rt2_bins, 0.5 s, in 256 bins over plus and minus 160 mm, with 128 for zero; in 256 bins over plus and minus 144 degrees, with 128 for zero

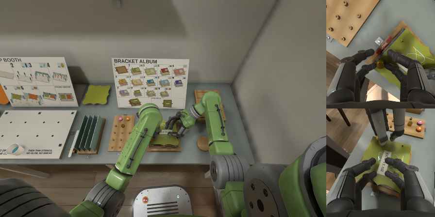R 421 -75 78, -17 68 -71, 97 25 1, 20, tips 19 -18 147, 18 18 147, -18 18 147, -18 -18 147. L 405 37 71, 12 8 -99, 57 -82 0, 28, tips 18 22 146, 18 -22 147, -18 -18 144, -18 18 145. Base. Head -5 57. Camera 100 -6 787, 54 -5 -84, -9 -100 0

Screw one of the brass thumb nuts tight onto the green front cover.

0 128 128 128 128 128 128 215 128 128 128 128 128 128 128 128 128 128 128 128 123 132 129 128 128 155 199 128 128 128 128 128 128 128 125 129 128 131 129 128 128 128 128 128
